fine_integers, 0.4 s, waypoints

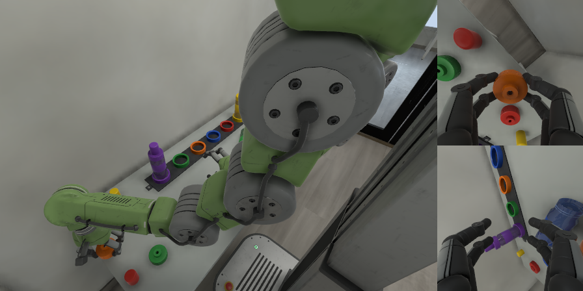R 365 3 902, 84 -13 -52, -48 27 -83, 63, tips 19 -39 146, 18 40 146, -18 40 146, -18 -40 146. L 441 413 812, 0 -1 -100, 70 71 -1, 39, tips 19 27 145, 18 -27 146, -18 -27 146, -18 28 146. Base. Camera 16 405 1507, 45 -57 -69, -77 -64 2
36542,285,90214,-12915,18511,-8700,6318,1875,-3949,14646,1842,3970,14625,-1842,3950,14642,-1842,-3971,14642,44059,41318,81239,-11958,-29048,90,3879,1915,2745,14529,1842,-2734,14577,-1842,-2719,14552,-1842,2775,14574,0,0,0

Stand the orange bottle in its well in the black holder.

29743,7179,86685,-14902,21945,-4373,6340,1875,-3968,14648,1842,3993,14628,-1842,3974,14644,-1842,-3967,14640,44083,41294,81217,-11951,-29042,70,2435,1844,184,13527,1842,1047,12860,-1842,779,13057,-1842,-930,12934,-3,-4,2
